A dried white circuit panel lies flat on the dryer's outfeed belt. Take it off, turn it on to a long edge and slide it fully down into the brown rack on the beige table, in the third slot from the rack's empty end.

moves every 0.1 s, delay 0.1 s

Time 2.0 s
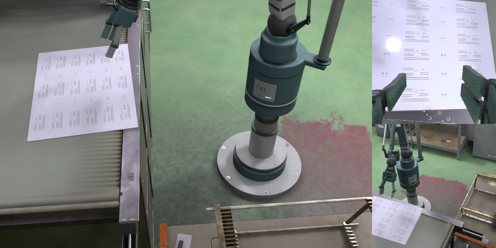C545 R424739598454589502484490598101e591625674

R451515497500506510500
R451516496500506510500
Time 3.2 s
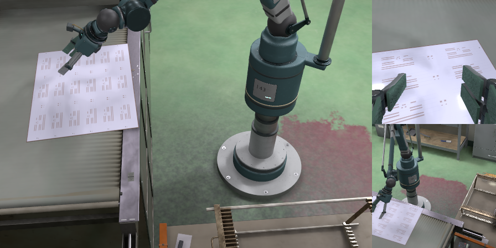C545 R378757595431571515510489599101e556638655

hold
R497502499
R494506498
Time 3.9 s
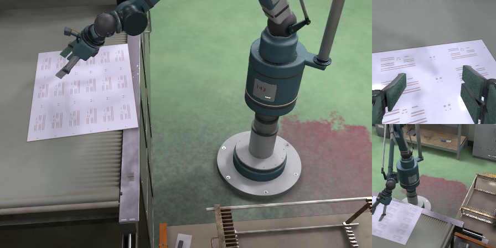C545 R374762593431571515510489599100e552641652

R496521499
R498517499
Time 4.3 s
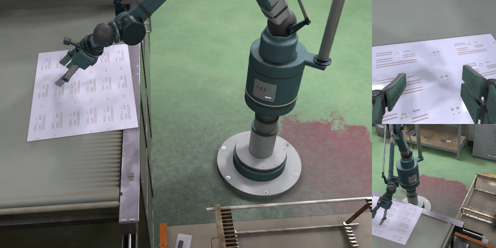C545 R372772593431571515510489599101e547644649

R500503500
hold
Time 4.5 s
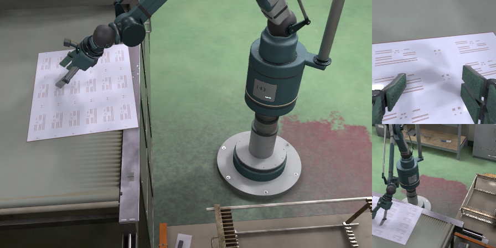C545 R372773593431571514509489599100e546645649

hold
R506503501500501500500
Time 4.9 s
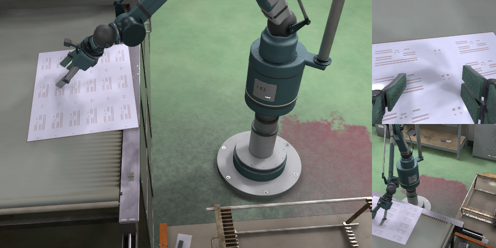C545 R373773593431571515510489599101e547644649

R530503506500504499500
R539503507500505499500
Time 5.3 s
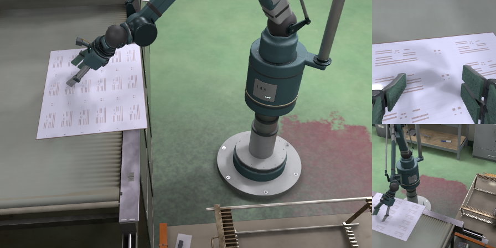C545 R385773595431570518514489598100e554640651

R533504506500505498500
R523503505500504498500
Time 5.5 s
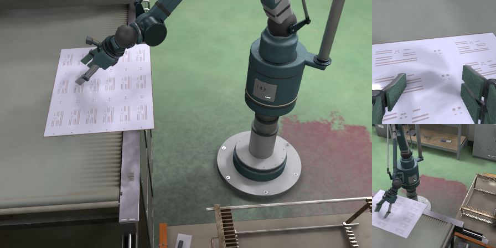C545 R392773597431570520517489598101e560637653

R515503503500503498500
R507503502
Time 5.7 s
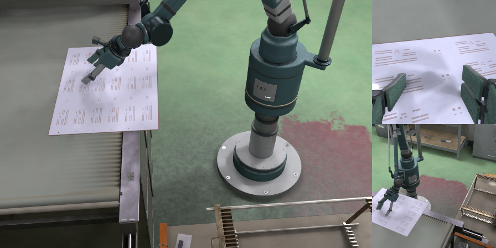C545 R399773598432570522520489597100e563636654

hold
hold
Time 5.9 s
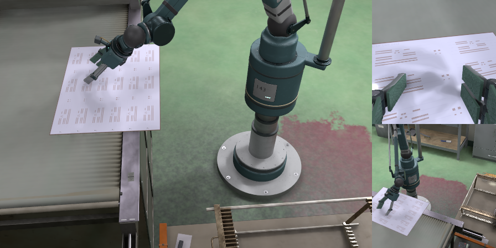C545 R401773599433570523521489597100e564635654

R503497500499501500500
R507490499498502501500
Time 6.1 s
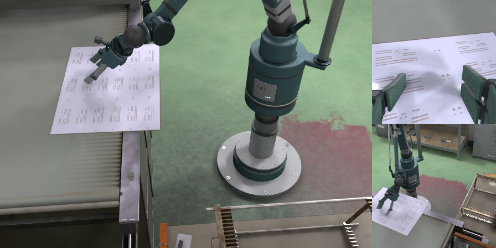C545 R401773599433571523521489597101e564635654

R516481497496503503500
R526478496493504505460
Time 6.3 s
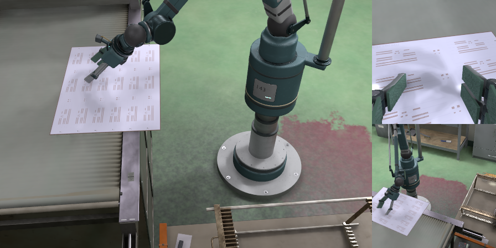C545 R403771599433571523522490597101e566634655

R538477495489506509460
R546480493487507511460
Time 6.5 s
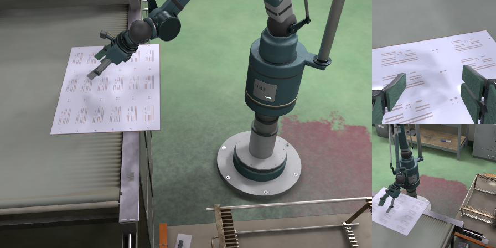C545 R409766598431569521526496597101e572632658

R552484491486508512500
R552488491484509513460
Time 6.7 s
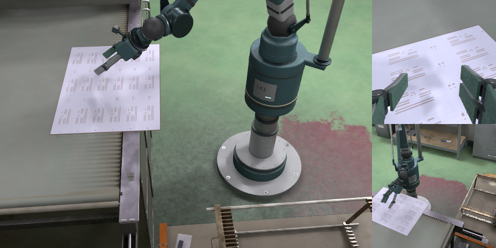C545 R419761596426565518531509595086e581628662

R552490491483509514479
R553492490483510514500
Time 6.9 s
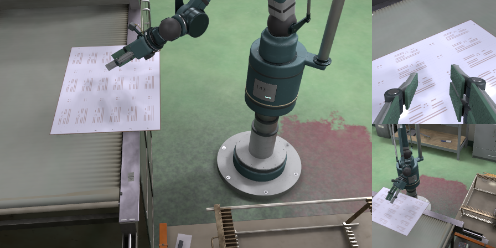C545 R430758595421560515535524590060e590626667

R552496489482510514500
R551500489482510515500
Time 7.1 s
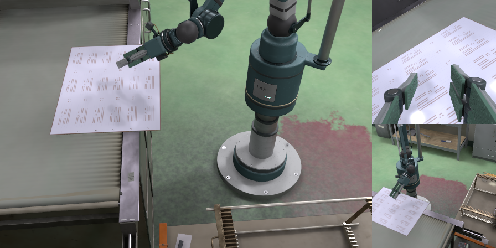C545 R442756593416552514538539584058e597624670

R548503489482511515500
R545506488481511515500
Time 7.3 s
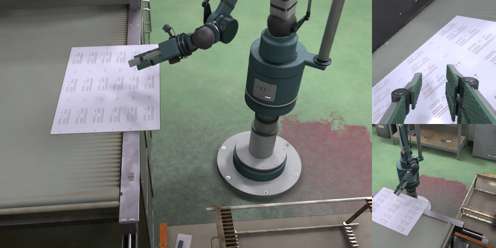C545 R454756590411544513538555574045e600624670

R540510488481511515500
R535513488481511515500
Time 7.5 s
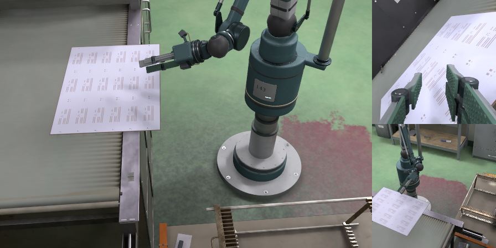C545 R464757588407535514536570562045e600624667

R529517488482511515500
R525520489483511515500
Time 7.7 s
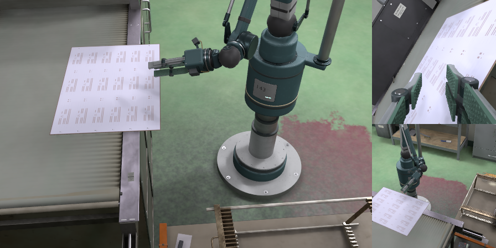C545 R472760586405526517531582548045e597626659

R518522488484511513500
R513524489484511512500
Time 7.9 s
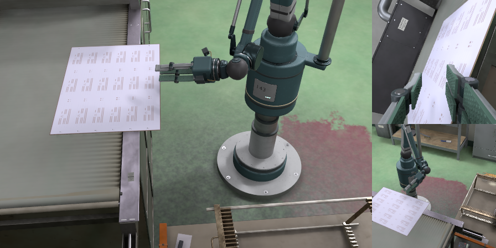C545 R478764583403516520523591534045e593630646

R509525489485510512500
R506527489486509511500
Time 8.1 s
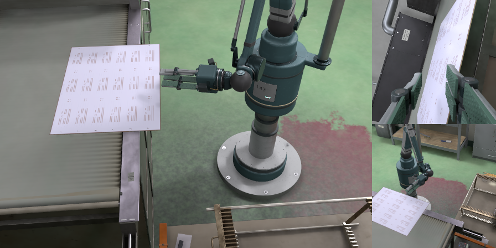C545 R482769581404510525515597520045e588635632

R502525492488509509500
R500519494492507506500
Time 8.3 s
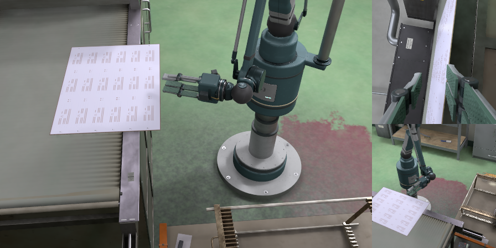C545 R483774579405503530506599509045e584642620

R499512497495505503500
R499506499
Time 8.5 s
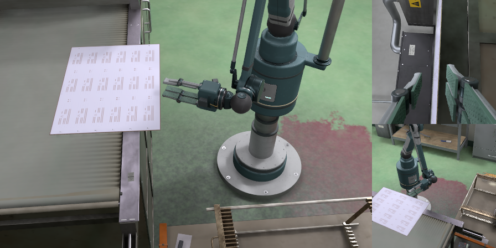C545 R483778577406500534501600502045e581648611

hold
hold
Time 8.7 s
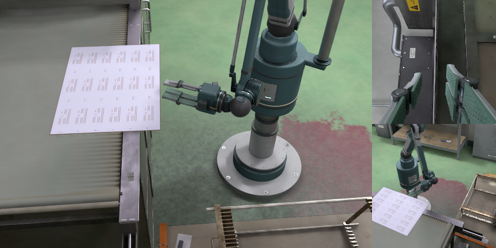C545 R483780577407499536499600500045e580649609

R492501503500500500482
R485501506
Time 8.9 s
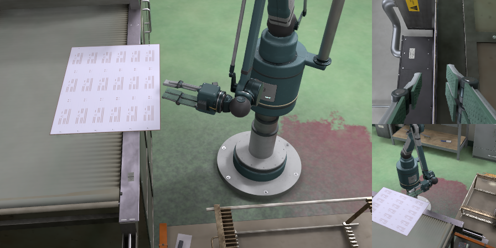C545 R483780577407500536500600500045e580649609

R478500509
R475499511
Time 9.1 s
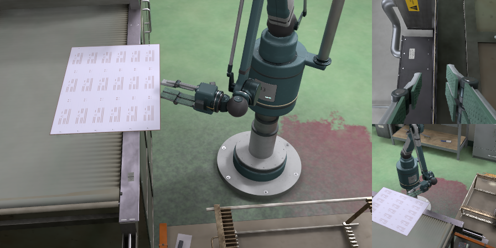C545 R480780578407500536500600500045e578649610

R471500512
R473501511
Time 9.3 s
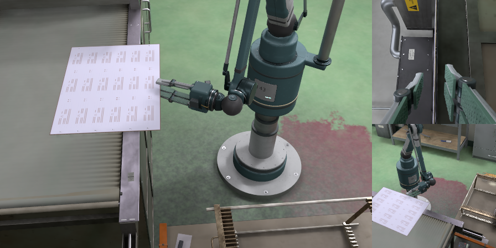C545 R476780580407500537500600500039e575649611

R478501509
R484500506
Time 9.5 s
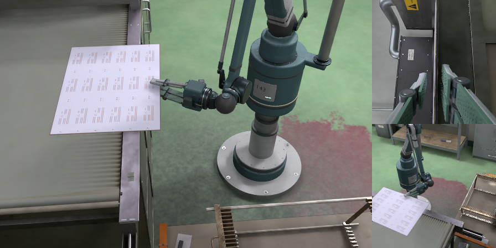C545 R469780582407500537500600500027e571650613

R490500505
R494500503500500500474
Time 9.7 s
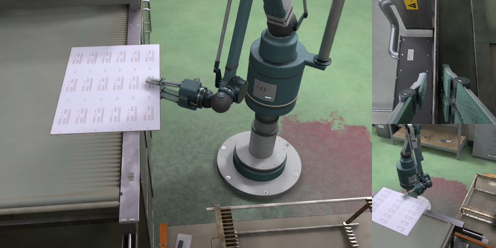C545 R464780584407500537500600500027e569650614

R498500501
R499500500
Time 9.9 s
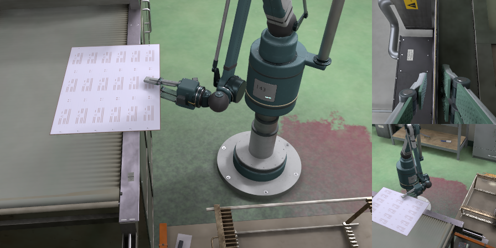C545 R462780585407500537500600500027e569650614

R499500500
hold
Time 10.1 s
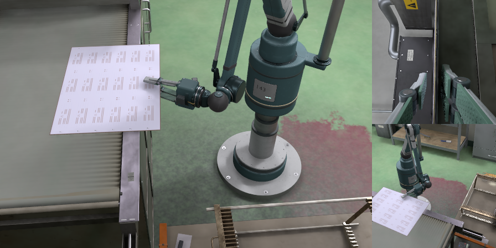C545 R462780585407500537500600500027e568650614

hold
hold
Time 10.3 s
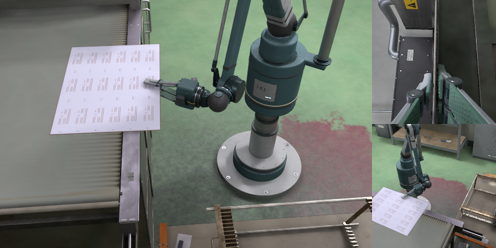C545 R462780585407500537500600500001e568650614

hold
R501494500
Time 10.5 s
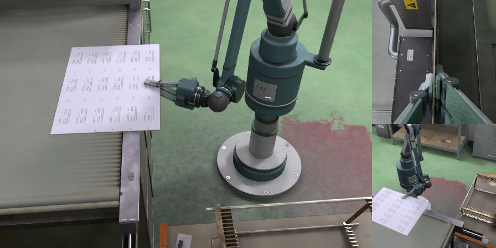C545 R462780585407500537500600500001e568650614

R502486499
R504477498
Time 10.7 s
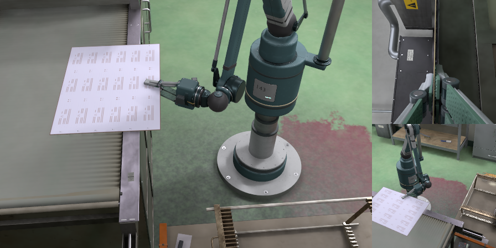C545 R462779585407500537500600500001e569649615

R506469495500499500500
R511459490500499501500
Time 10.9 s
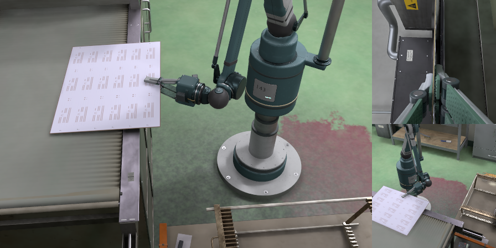C545 R463775585407502538502600500001e572645620

R515453485500499501500
R518452482501499501500
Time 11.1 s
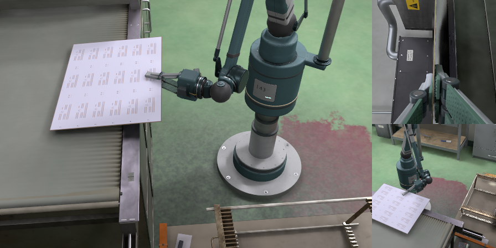C545 R465766583408505538505600499001e579639628

R520453480501499500500
R523455477501500499500
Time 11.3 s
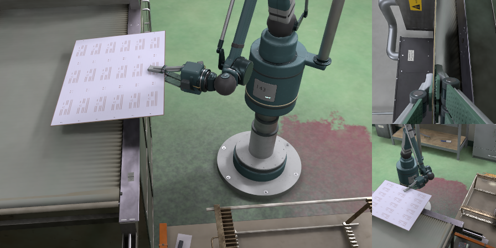C545 R469755579408508539509600499001e587634636

R524457476500500498500
R525460474500500498500
